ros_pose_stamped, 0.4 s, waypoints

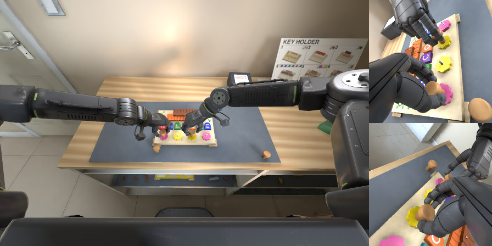R 445 -36 66, 0 -1 -100, -17 98 -1, 28, tips 12 19 104, 20 60 105, 5 60 105, -8 34 50, -18 34 46. L 443 94 65, -2 1 -100, -52 86 2, 24, tips 19 -22 104, 19 -57 105, 6 -60 105, -9 -36 47, -18 -35 43. Base. Head 0 54. Camera 127 0 570, 59 0 -81, 0 -100 0
right_pose: {position: {x: 0.4446, y: -0.0356, z: 0.0663}, orientation: {x: -0.087, y: 0.996, z: -0.004, w: 0.000}}
right_gripper: {position: 0.0281}
right_thumb: {thumb_x: 0.0120, thumb_y: 0.0193, thumb_z: 0.1042}
right_index: {index_x: 0.0203, index_y: 0.0597, index_z: 0.1054}
right_middle: {middle_x: 0.0049, middle_y: 0.0604, middle_z: 0.1051}
right_ring: {ring_x: -0.0083, ring_y: 0.0343, ring_z: 0.0501}
right_little: {little_x: -0.0184, little_y: 0.0338, little_z: 0.0459}
left_pose: {position: {x: 0.4427, y: 0.0945, z: 0.0645}, orientation: {x: 0.269, y: -0.963, z: -0.009, w: 0.006}}
left_gripper: {position: 0.0242}
left_thumb: {thumb_x: 0.0189, thumb_y: -0.0217, thumb_z: 0.1040}
left_index: {index_x: 0.0194, index_y: -0.0573, index_z: 0.1048}
left_middle: {middle_x: 0.0056, middle_y: -0.0597, middle_z: 0.1053}
left_ring: {ring_x: -0.0085, ring_y: -0.0357, ring_z: 0.0471}
left_little: {little_x: -0.0184, little_y: -0.0353, little_z: 0.0425}
base: {forward: 0.0000, left: 0.0000, turn_left: 0.000}
head: {pan: 0.001, tilt: 0.941}

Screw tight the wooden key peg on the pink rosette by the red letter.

right_pose: {position: {x: 0.4446, y: -0.0347, z: 0.0663}, orientation: {x: -0.476, y: 0.880, z: -0.003, w: 0.001}}
right_gripper: {position: 0.0286}
right_thumb: {thumb_x: 0.0130, thumb_y: 0.0183, thumb_z: 0.1042}
right_index: {index_x: 0.0202, index_y: 0.0599, index_z: 0.1055}
right_middle: {middle_x: 0.0049, middle_y: 0.0607, middle_z: 0.1051}
right_ring: {ring_x: -0.0083, ring_y: 0.0323, ring_z: 0.0531}
right_little: {little_x: -0.0174, little_y: 0.0328, little_z: 0.0489}
left_pose: {position: {x: 0.4454, y: 0.0947, z: 0.0658}, orientation: {x: 0.632, y: -0.775, z: -0.006, w: 0.002}}
left_gripper: {position: 0.0226}
left_thumb: {thumb_x: 0.0187, thumb_y: -0.0224, thumb_z: 0.1039}
left_index: {index_x: 0.0192, index_y: -0.0545, index_z: 0.1037}
left_middle: {middle_x: 0.0055, middle_y: -0.0588, middle_z: 0.1052}
left_ring: {ring_x: -0.0090, ring_y: -0.0351, ring_z: 0.0469}
left_little: {little_x: -0.0181, little_y: -0.0353, little_z: 0.0424}
